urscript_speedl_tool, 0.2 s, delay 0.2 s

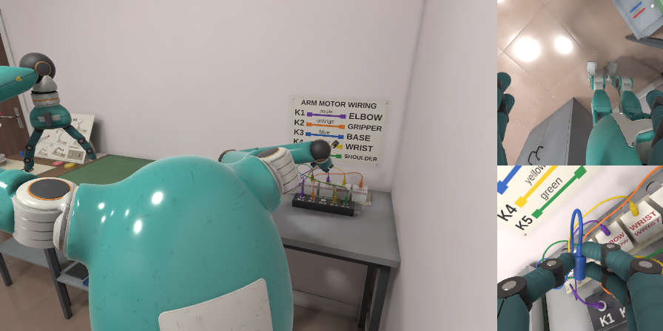R 288 431 1130, 25 50 83, 66 54 -52, 5, tips 0 -12 145, 12 9 146, -12 10 147. L -510 274 763, 0 100 0, 91 0 42, 126, tips 0 75 145, 12 -74 147, -12 -74 147. Base. Camera 1453, 0 36 93, 100 1 0

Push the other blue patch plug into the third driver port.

speedl(in_tool([-0.010, 0.034, -0.018, 0.39, 0.35, -0.47]), a=5) # right
rq_move(255) # right
set_thumb([0.000, 0.000, 0.000]) # right
set_index([0.000, 0.000, 0.000]) # right
set_middle([0.000, 0.000, 0.000]) # right
speedl(in_tool([0.000, 0.000, 0.000, 0.00, 0.00, 0.00]), a=5) # left
rq_move(0) # left
set_thumb([0.000, 0.000, 0.000]) # left
set_index([0.000, 0.000, 0.000]) # left
set_middle([0.000, 0.000, 0.000]) # left
set_base([0.000, 0.000, 0.00])
